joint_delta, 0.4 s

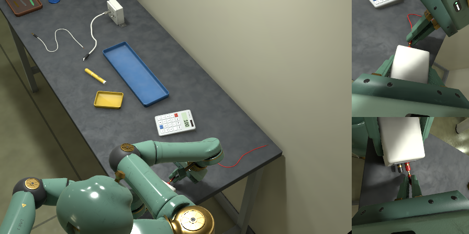R joints 90 -22 110 115 -15 -132 3, 410 -319 44, 24 50 -83, 71 49 50, 8. L joints 88 -17 -113 92 -164 61 63, 361 -256 52, 40 -58 -71, -83 -56 0, 75. Torso joints 330. Base. Camera -378 -28 1414, 59 -22 -78, -35 -94 0

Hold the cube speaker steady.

R502489504514501498496492 L495495500485502493496490 B500500500
